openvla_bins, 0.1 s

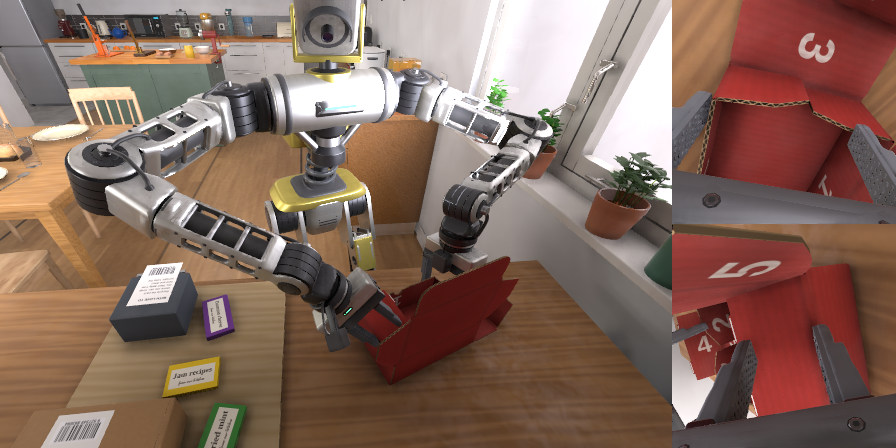R 84 186 534, 67 58 46, -69 71 12, 44. L 235 147 646, 1 88 47, 52 40 -75, 104. Base. Camera 564, 1 -81 -59

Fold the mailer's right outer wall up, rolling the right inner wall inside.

128 132 130 120 124 136 102 128 128 128 128 128 128 237 128 128 128
